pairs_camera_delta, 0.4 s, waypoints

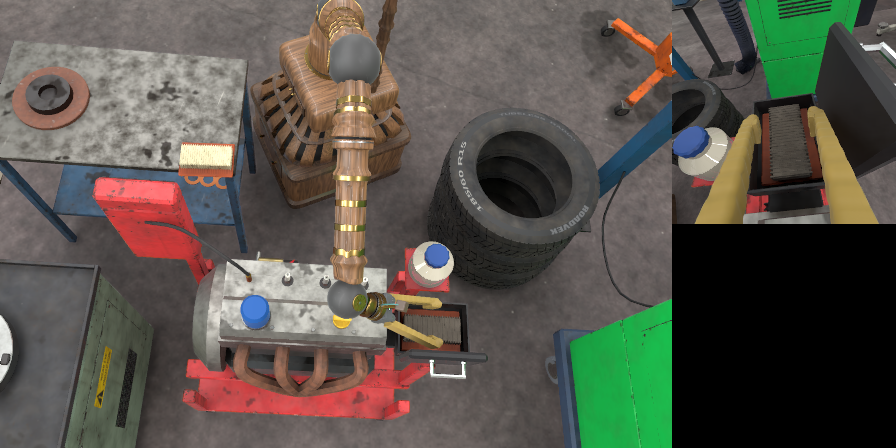R 262 267 1565, 74 29 61, -4 92 -38, 82. Camera 1678, 8 -38 -92

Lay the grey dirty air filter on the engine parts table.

position x=+6 y=+5 z=+12 rotation rx=-0.5 ry=-0.8 rz=+0.1
